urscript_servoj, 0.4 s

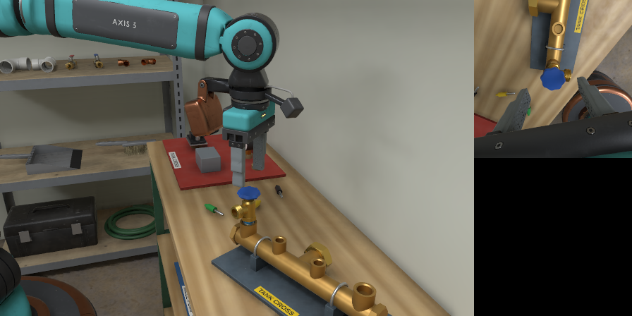R joints 16 4 94 0 82 -162, 673 -171 191, 0 0 -100, -56 -83 0, 70. Camera 581 -829 494, 10 92 -39, 99 -11 0
servoj([0.2728, 0.0652, 1.6475, 0.0022, 1.4299, -2.8228])
rq_move(93)

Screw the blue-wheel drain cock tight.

servoj([0.2719, 0.0676, 1.7003, 0.0000, 1.3689, -2.8306])
rq_move(103)
